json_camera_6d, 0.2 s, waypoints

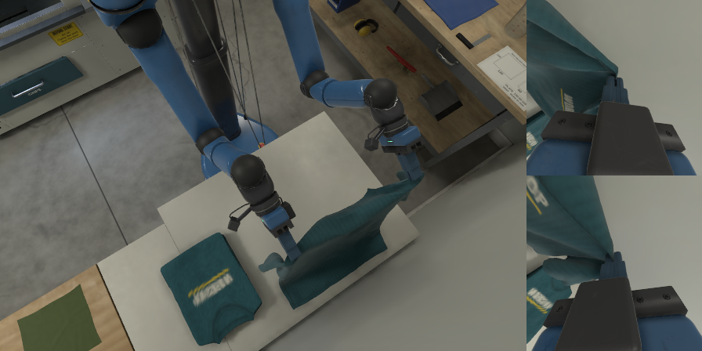R 71 182 683, 47 86 20, 23 9 -97, 3. L 387 -5 741, 47 86 19, 23 9 -97, 2. Base. Camera 1243, 0 -30 -95
{"right": {"position": [0.071, 0.182, 0.683], "rotation": [0.850, -0.503, 0.158, 0.234, 0.091, -0.968], "gripper": 0.003}, "left": {"position": [0.387, -0.005, 0.741], "rotation": [0.854, -0.496, 0.156, 0.231, 0.094, -0.968], "gripper": 0.002}, "base": [0.000, 0.000, 0.000]}

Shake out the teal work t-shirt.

{"right": {"position": [0.054, 0.165, 0.712], "rotation": [0.850, -0.503, 0.157, 0.257, 0.136, -0.957], "gripper": 0.000}, "left": {"position": [0.370, -0.023, 0.770], "rotation": [0.854, -0.496, 0.156, 0.254, 0.138, -0.957], "gripper": 0.000}, "base": [0.000, 0.000, 0.000]}
